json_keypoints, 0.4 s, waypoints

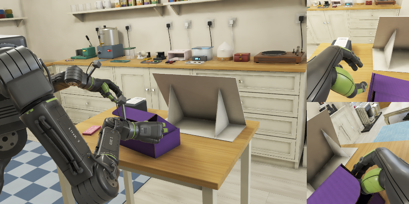R 525 -105 911, 76 50 -42, 55 -83 0, 1, tips 16 37 124, 24 53 124, 7 52 125, -10 43 56, -22 42 51. L 507 149 990, 48 -36 -80, -74 -65 -15, 34, tips 15 -22 124, 24 -71 125, 6 -71 125, -10 -40 66, -21 -39 59. Base. Camera -116 -925 1335, 58 76 -29, 78 -62 -8
{"right": {"points": [434.0, -165.2, 961.1, 519.1, -96.3, 911.0, 530.5, -113.4, 911.1], "thumb": [15.7, 36.9, 124.1], "index": [23.9, 52.9, 124.1], "middle": [6.9, 52.1, 124.9], "ring": [-10.1, 43.2, 55.9], "little": [-21.8, 41.7, 50.5]}, "left": {"points": [450.1, 192.4, 1086.0, 487.4, 131.1, 986.1, 527.3, 166.1, 993.9], "thumb": [14.7, -22.4, 124.3], "index": [23.8, -70.9, 125.5], "middle": [6.5, -71.1, 125.3], "ring": [-9.8, -40.3, 65.9], "little": [-21.2, -39.3, 59.3]}, "base": [0.0, 0.0, 0.000]}

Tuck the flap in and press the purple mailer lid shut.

{"right": {"points": [435.0, -164.2, 959.7, 518.9, -94.7, 908.4, 530.3, -111.4, 908.5], "thumb": [16.3, 51.8, 118.6], "index": [21.6, 45.3, 121.5], "middle": [6.0, 45.6, 121.6], "ring": [-10.2, 43.5, 55.7], "little": [-21.4, 41.7, 50.5]}, "left": {"points": [469.3, 162.5, 1111.5, 480.0, 114.3, 998.3, 530.6, 142.5, 1006.2], "thumb": [14.7, -20.0, 124.3], "index": [23.8, -73.6, 125.5], "middle": [6.5, -73.6, 125.3], "ring": [-9.8, -40.3, 66.0], "little": [-20.9, -39.3, 59.3]}, "base": [-0.1, 0.0, 0.000]}
